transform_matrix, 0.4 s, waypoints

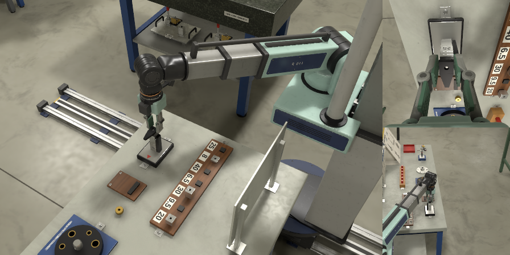R 425 532 130, 0 0 -100, -100 -2 0, 23. Base. Camera -134 1178 1057, 36 -56 -74, -84 -54 -1
matrix: 0.022 -1.000 -0.002 0.425 -1.000 -0.022 0.003 0.532 -0.003 0.002 -1.000 0.130; gripper: 0.023
base: 0.000 0.000 0.000

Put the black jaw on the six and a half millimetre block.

matrix: 0.022 -1.000 -0.006 0.424 -1.000 -0.022 0.001 0.532 -0.001 0.006 -1.000 0.120; gripper: 0.000
base: -0.001 0.000 0.000
